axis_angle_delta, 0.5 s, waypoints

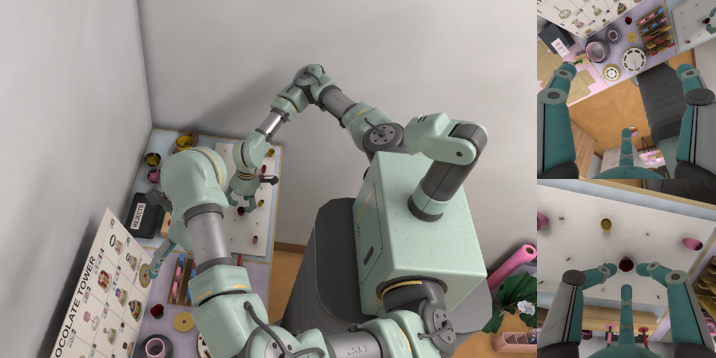R 365 -342 79, 0 0 -100, 39 92 0, 33, tips 0 -24 147, 21 12 146, -21 12 146. L 446 99 519, 0 0 -100, 0 -100 0, 142, tips 0 82 147, 71 -41 147, -71 -41 147. Base. Camera 381 515 1291, -6 -62 -78, -99 -4 11

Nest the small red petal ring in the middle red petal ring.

right position: 0.1 0.0 -3.2; gripper: 3.3; thumb: 0.0 0.1 0.0; index: -0.1 0.0 0.0; middle: 0.1 0.0 0.0
left position: 0.0 0.0 0.0
base: 0.0 0.0 0.0
